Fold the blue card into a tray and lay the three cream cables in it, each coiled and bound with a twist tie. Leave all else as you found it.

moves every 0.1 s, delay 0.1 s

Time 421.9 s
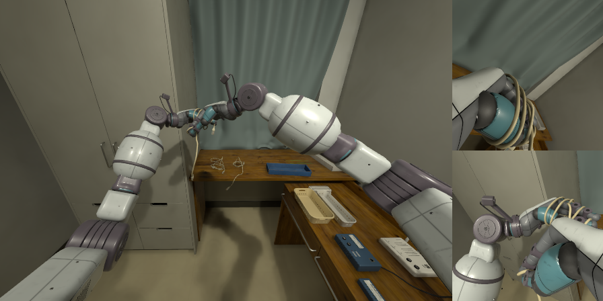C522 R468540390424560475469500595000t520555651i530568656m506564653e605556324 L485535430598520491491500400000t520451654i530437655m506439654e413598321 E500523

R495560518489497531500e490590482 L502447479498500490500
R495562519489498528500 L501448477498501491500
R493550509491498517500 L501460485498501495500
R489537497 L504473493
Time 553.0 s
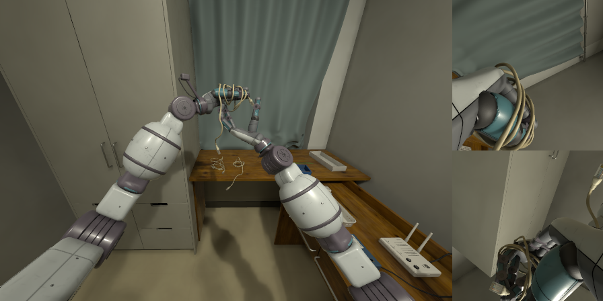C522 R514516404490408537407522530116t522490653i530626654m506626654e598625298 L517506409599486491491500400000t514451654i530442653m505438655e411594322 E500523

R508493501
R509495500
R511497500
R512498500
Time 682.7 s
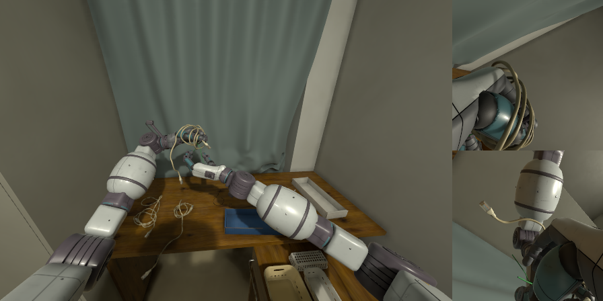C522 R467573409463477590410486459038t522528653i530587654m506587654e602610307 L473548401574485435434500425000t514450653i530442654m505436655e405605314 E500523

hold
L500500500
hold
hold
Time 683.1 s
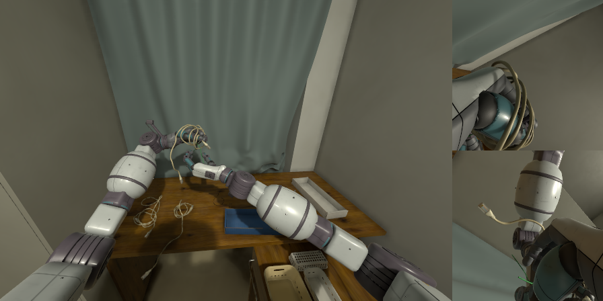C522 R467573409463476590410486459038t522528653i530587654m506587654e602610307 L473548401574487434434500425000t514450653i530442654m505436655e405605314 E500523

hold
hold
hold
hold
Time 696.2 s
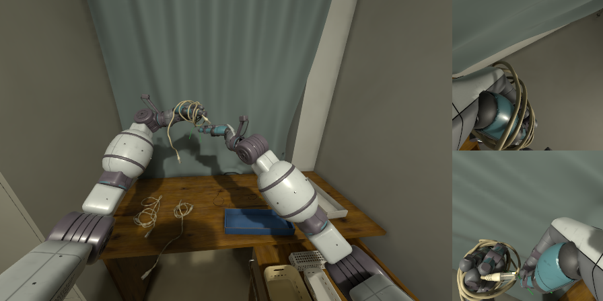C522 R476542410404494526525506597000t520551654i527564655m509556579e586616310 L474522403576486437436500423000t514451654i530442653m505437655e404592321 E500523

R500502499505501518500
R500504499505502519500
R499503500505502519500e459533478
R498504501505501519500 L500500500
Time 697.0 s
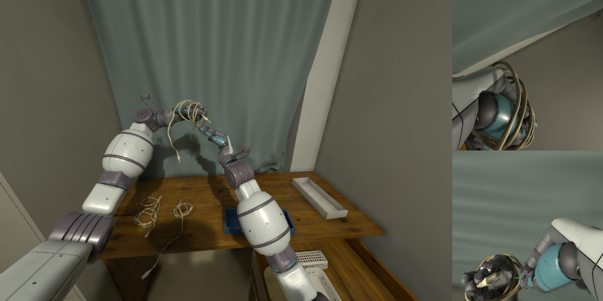C522 R476542410419447524525506597000t519551654i525564655m509556580e559641294 L474522403576486437436500423000t514451654i530442653m505437655e405592321 E500523

Rt502500499i500502501m500499506
Rt501500499m500499509
Rt501501499m500499509
Rt501504498i501497499
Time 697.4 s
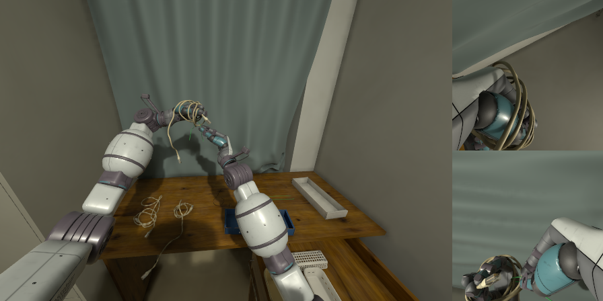C522 R476542410420446524525506597000t520549654i525566656m509554585e556642293 L474522403576486437436500423000t514451654i530442653m505437655e404592321 E500523

Rt502509498i502492498m500500502
Rt502517496i502487496m500500497
Rt502520495i502484494m500500496
Ri502484494m500500496
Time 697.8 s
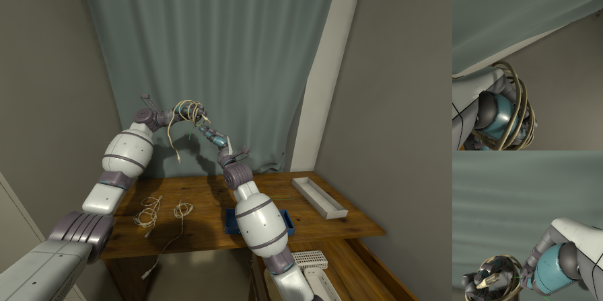C522 R476542410420446524525506597000t520552654i526565655m509554588e556642293 L474522403576486437436500423000t514451654i530442653m505437655e404592321 E500523

Rt501499499i499500500
Rt502497499i500501500m500500502
Rm500500505
Rt501500499i500499499
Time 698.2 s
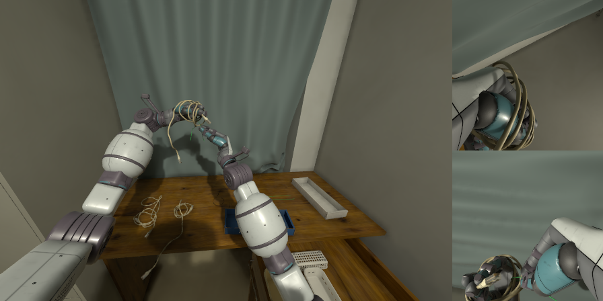C522 R476542410420446524525506597000t520549653i526566655m509554587e556642293 L474522403576486437436500423000t514451654i530442653m505437655e404592321 E500523

Rt501503499
Rm500500501
hold
hold
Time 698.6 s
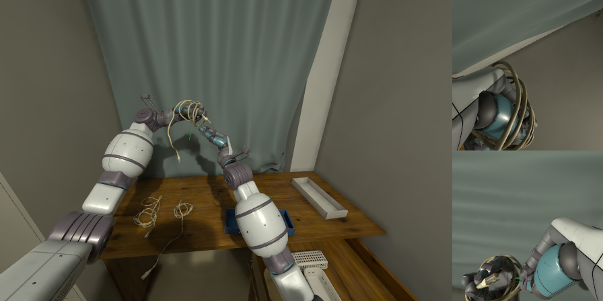C522 R476542410420446524525506597000t520547653i526563655m509554590e556642293 L474522403576486437436500423000t514451654i530442653m505437655e404592321 E500523

Ri500502501
Rt501503499
hold
Rt501504499i501498499m500500498 Lt508488497i499503499
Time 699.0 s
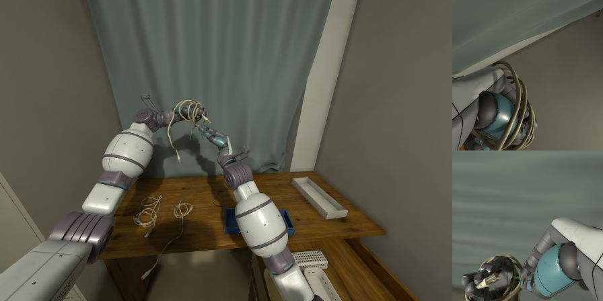C522 R476542410420446524525506597000t520549653i526565655m509554591e556642293 L474522403576486437436500423000t514451654i530442653m505437655e404592321 E500523

R499501500501501506500t501504499m500500497 Lt509484495i499506498m501506497
R498502500503501513500m500500497 Lt509482495i499507497
R496504500504501517500m500500497 Lm501507497
R497502501505501518500
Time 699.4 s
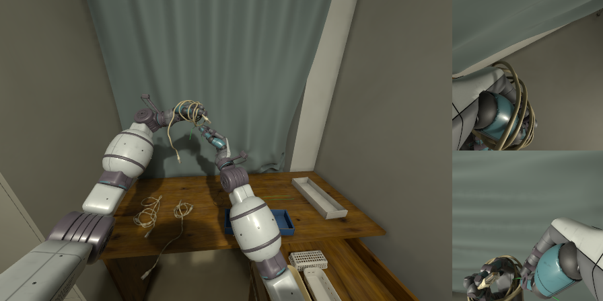C522 R476542410425439524525506597000t520550653i526566655m509554588e549644290 L474522403576486437436500423000t514450653i530442654m506436655e404592321 E500523

R497502500505501518500
R498503500504502518500m500500499
R497503500504502518500
R497502501504501518500
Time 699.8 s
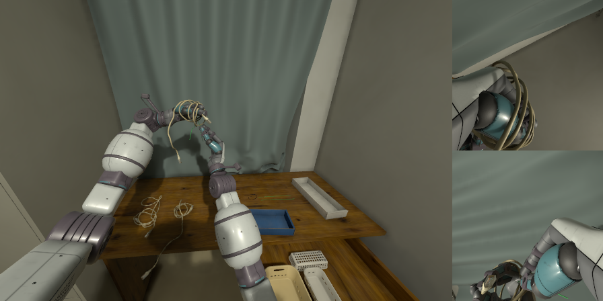C522 R476542410445419520525506597000t520550653i526566655m509554586e531646284 L474522403576486437436500423000t514450654i530441654m506436655e404591321 E500523

R498501501503501512500
hold
R501501500500500501500
hold
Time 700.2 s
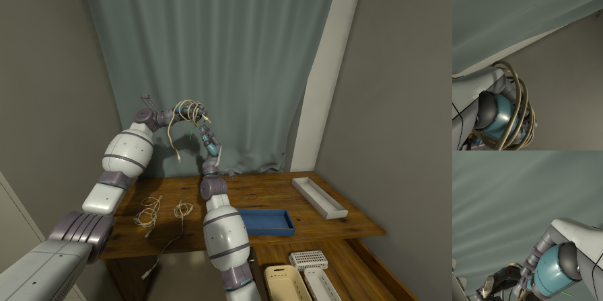C522 R476543410457411517526506596000t520550653i526566655m509554586e521645282 L474522403576486437436500423000t514450654i530441654m506436655e405592321 E500523

hold
hold
hold
hold
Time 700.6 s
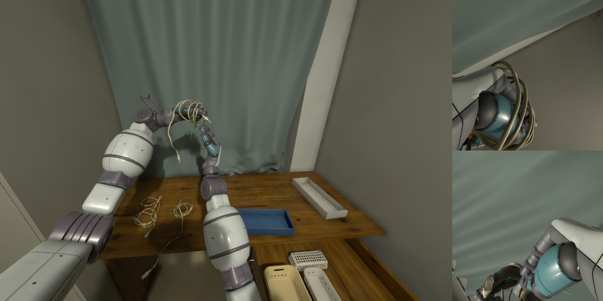C522 R476543410457411517525506597000t520550653i526566655m509554586e521645282 L474522403576486437436500423000t514450654i530441654m506436655e405592321 E500523

hold
hold
hold
hold
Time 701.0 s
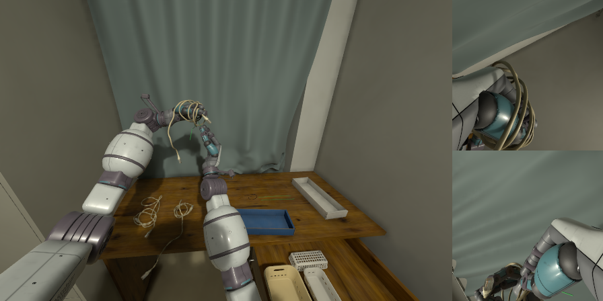C522 R476543410457411517525506597000t520550653i526566655m509554586e521645282 L474522403576486437436500423000t514450654i530441654m506436655e404592321 E500523

hold
hold
hold
hold
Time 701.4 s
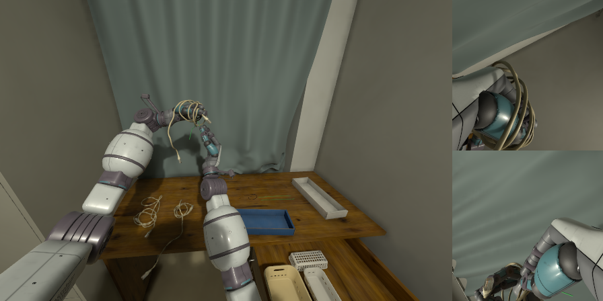C522 R476543410457411517525506597000t520550653i526566655m509554586e521645282 L474522403576486437436500423000t514450654i530441654m506436655e404592321 E500523

R503499499498500493500
R505498499497499487500
R508497498496499484500
R508497498496499483500
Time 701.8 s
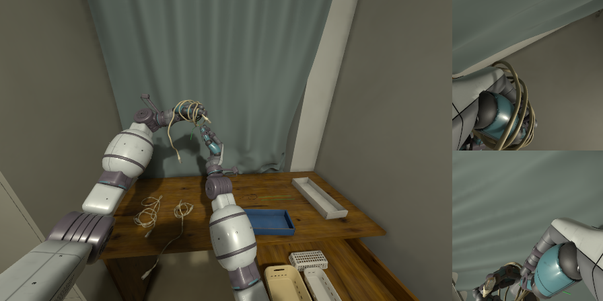C522 R477542410447417519525506597000t520550653i526566655m509554586e527646283 L474522403576486437436500423000t514450654i530441654m506436655e405592321 E500523

R506497498496499483500
R505497499496499483500t501502499
R505497499496499483500e550492516
R506497499496499483500
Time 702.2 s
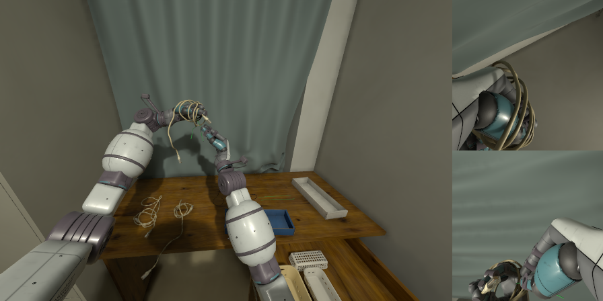C522 R478542409429434523526506596000t520550652i526566655m509554586e543646287 L474522403576486437436500423000t514450654i530441654m506436655e404592321 E500523

R507496499496499484500
R506497498496498485500
R503498499497499489500
hold
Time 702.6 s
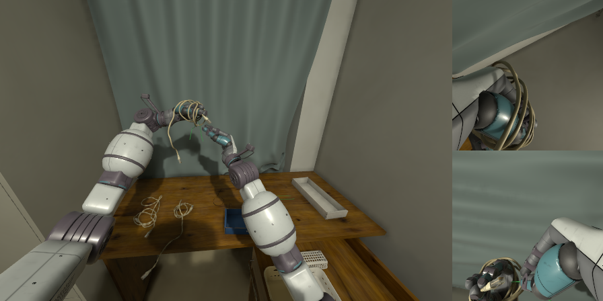C522 R480542409417450525526506596000t520550652i526566655m509554586e562641294 L474521402576486437436500423000t514450654i530441654m506436655e404592321 E500523

hold
hold
hold
hold
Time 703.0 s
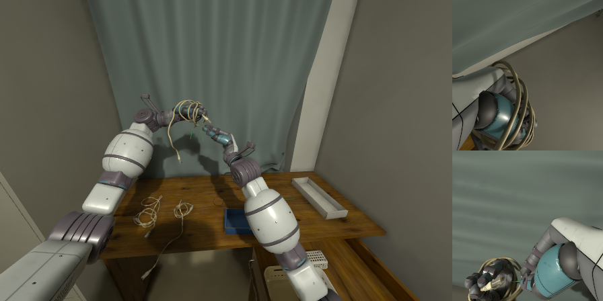C522 R480541409415454526526506596000t520550652i526566655m509554586e566639295 L474522403576486437436500423000t514450654i530441654m506436655e405592321 E500523

hold
R501499500 L501499499
hold
L501500500
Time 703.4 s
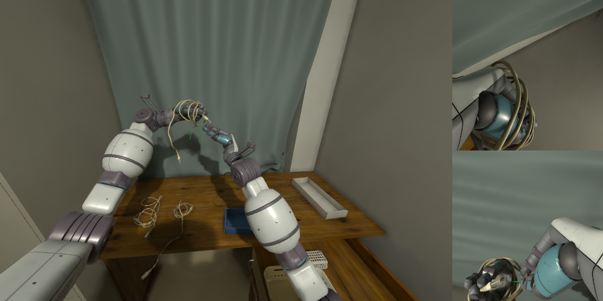C522 R480541409415454526526506596000t520550652i526566655m509554586e566639295 L474521402576486437436500423000t514450654i530441654m506436655e404592321 E500523

hold
hold
hold
R507505494499499497500
R514509488499499494500
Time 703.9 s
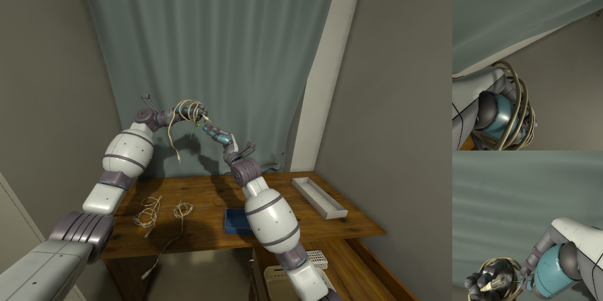C522 R480541409415454526526506596000t520550652i526566655m509554586e566639295 L475521402576486437436500423000t514450654i530441654m506436655e405592321 E500523

R520511484498500492500
R520511484498500492500
R519511485498499492500e543492492
R516511487498499493500e542490493
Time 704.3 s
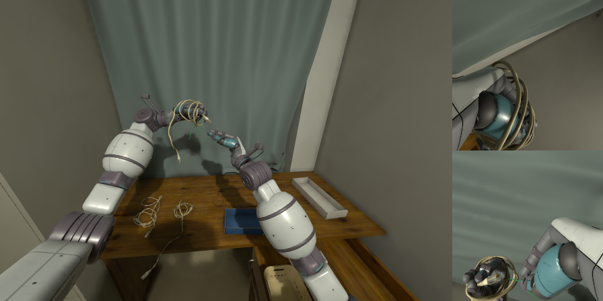C522 R486545404412462526526506596000t520550652i526566655m509554586e579639292 L475521402576486437436500423000t514450654i530441654m506436655e404592321 E500523

R510506492499499495500e527493496
Re511497499
hold
hold
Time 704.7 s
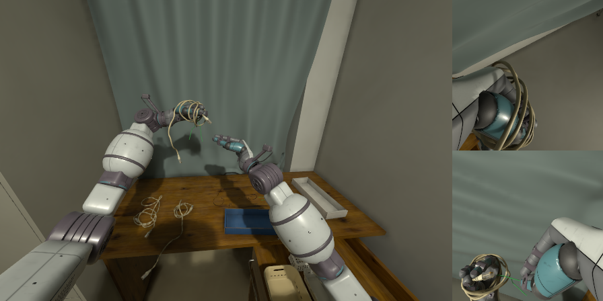C522 R491549400408470526526506596000t520550652i526566655m509554586e590636290 L475522402576486437436500423000t514450654i530441654m506436655e404592321 E500523

R500501500
hold
hold
hold
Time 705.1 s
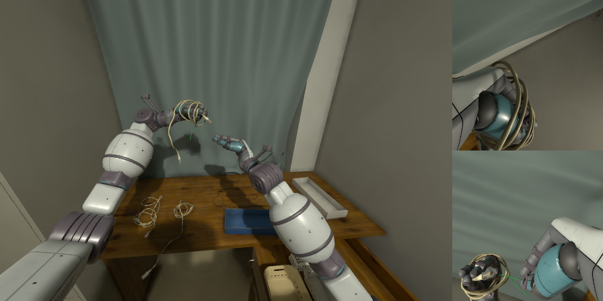C522 R491549400408470526526506597000t520550652i526566655m509554586e590636290 L475521402576486437436500423000t514450654i530441654m506436655e405592321 E500523

R500500500
hold
hold
hold
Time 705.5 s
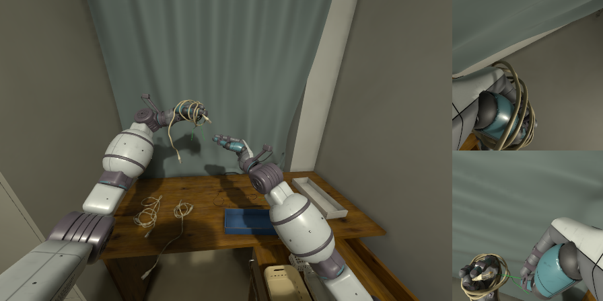C522 R491549400408470526525506597000t520550652i526566655m509554586e591636290 L475521402576486437436500423000t514450654i530441654m506436655e405592321 E500523

hold
Ri501498499
Rt500495501i499509502
Rt500473504i498527504m500500502
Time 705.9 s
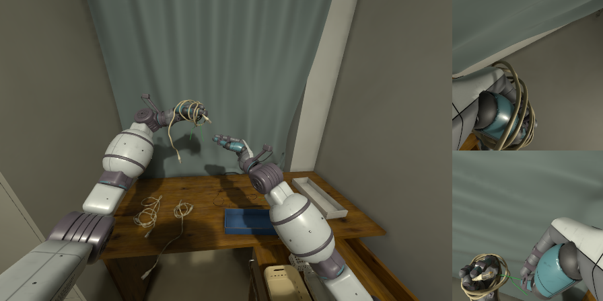C522 R491549400408470526526506597000t520550652i527566655m509554586e590636290 L475521402576486437436500423000t514450654i530441654m506436655e405592321 E500523

Rt497456503i496552501m500500505
Rt501450500i497551497m500500507
Rt502462497
Ri499518495
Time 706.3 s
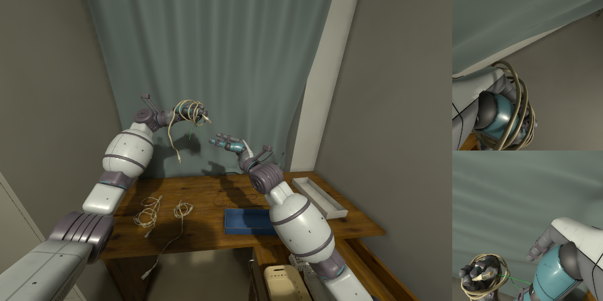C522 R491549400408470526526506597052t519511656i523612657m509554590e590636290 L475521402576486437436500423000t514450654i530441654m506436655e405592321 E500523

Rt501487497
Ri499505498
hold
hold
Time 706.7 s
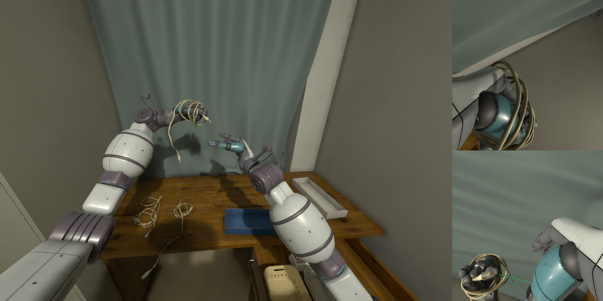C522 R491549400408470526525506597084t521487652i522628653m509554593e590636290 L475521402576486437436500423000t514450654i530441654m506436655e405592321 E500523

Rt501500500i499502499
Rt500501500e490506498
Re480512495
Re475514494 L499500500
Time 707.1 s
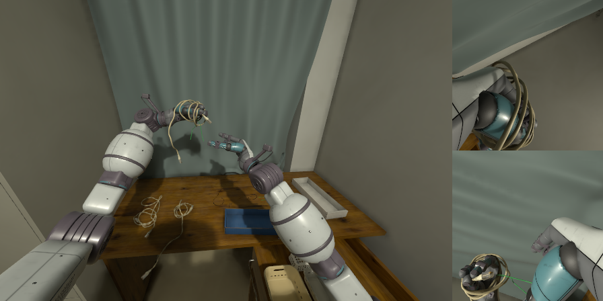C522 R491549400408470526525506597084t522486652i522626654m509554593e589637290 L475521402576486437436500423000t514450654i530441654m506436655e404592321 E500523

Re474514495
Rt500502501i500499500e473514494
R500504498496494506500t500509502i500496501e486509494 L500503500500499500500
R498509494491485514500t500513501i500493500e510501493 L500505500500497500500
